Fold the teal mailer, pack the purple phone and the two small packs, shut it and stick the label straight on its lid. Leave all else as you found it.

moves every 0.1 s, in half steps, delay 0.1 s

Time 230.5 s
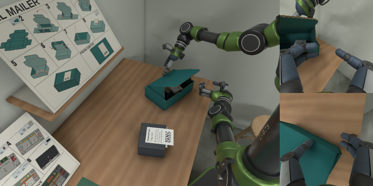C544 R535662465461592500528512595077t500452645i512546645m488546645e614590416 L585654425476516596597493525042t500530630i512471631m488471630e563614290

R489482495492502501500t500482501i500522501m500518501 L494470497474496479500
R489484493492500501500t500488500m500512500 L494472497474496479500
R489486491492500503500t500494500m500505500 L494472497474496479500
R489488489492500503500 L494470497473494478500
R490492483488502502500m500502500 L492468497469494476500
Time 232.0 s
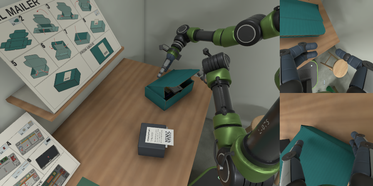C544 R529660454456587478529537588126t500428646i512571647m488571647e609583421 L580636426499582557580467549042t500530630i512471631m488471630e565615299

R504508482 L482490518462500467500
R506508485 L479490520462500467500
R508508485 L479492520464500467500
R505504489 L484492516469500474500
L491494509482500484500
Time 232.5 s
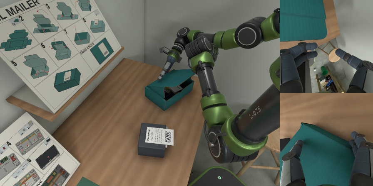C544 R530662451456587477529538588126t500428646i512571647m488571647e610585419 L576635429520592533572463559042t500530630i512471631m488471630e563614316

hold
L500498498498500498500
hold
R502498496
L498502500
R502498496498500502500 L493510507498500500500
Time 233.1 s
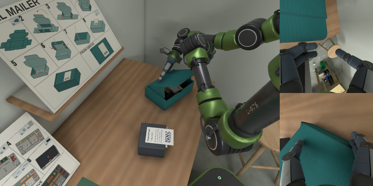C544 R530662451456587477529538588126t500428646i512571647m488571647e611586418 L575634430525593528570463561042t500530630i512471631m488471630e562613321

R504496497 L488520513498500498500
R504496497 L488526515
R505496495498500502500 L491528509502500502500
L496526503507500507500
L500526498514500514500
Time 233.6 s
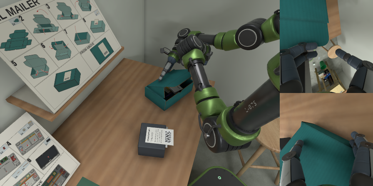C544 R530662451455586476529539587126t500428646i512571647m488571647e611586418 L573638432526593527569463562042t500530630i512471631m488471630e561612323

R502498496 L502528496524500521500
Rm500499500 L503528494531500526500i500499500
L500524498531500528500m500499501
Rm500498500 L500522500529500526500
L498518502526500521500
